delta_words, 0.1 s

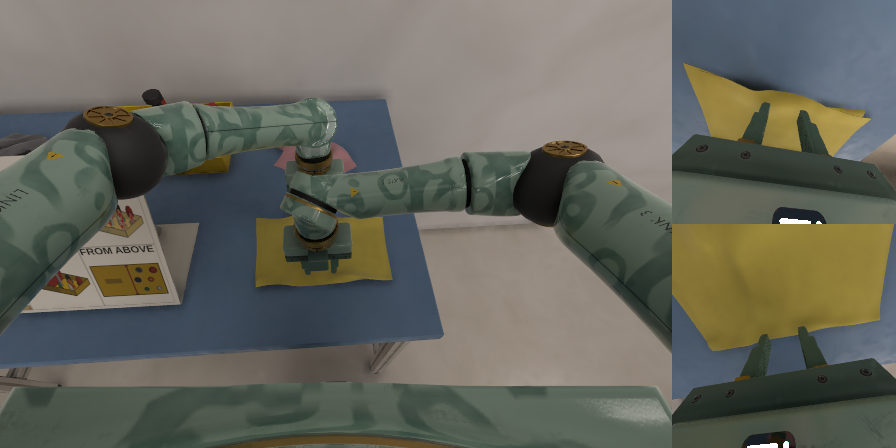R -30 546 251, 1 100 -1, 100 0 6, 39. L -40 547 386, 0 98 -17, 100 1 6, 39. Base. Head 0 57. Camera 593, 0 84 54, 100 0 0

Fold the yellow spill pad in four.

R right 1 down 3 near 1 L right 0
